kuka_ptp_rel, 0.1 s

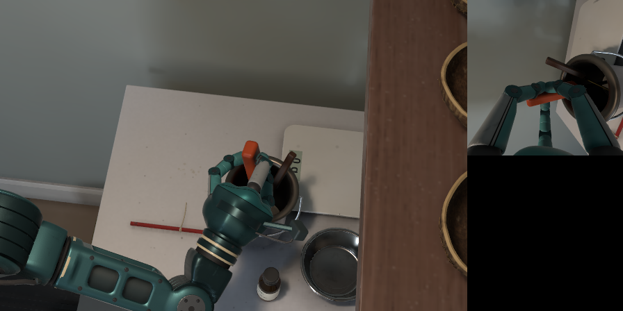R joints 96 25 43 114 -80 81, 265 -482 205, 91 -21 -35, -25 38 -89, 10, tips 0 -6 151, 6 3 149, -24 14 152. Torso joints 761. Camera -213 -483 1183, 44 4 -90, 12 -99 2

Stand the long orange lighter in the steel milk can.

PTP_REL {A1 -0.12, A2 0.79, A3 -2.16, A4 0.27, A5 -0.45, A6 -1.31}
GRIP(14.3)
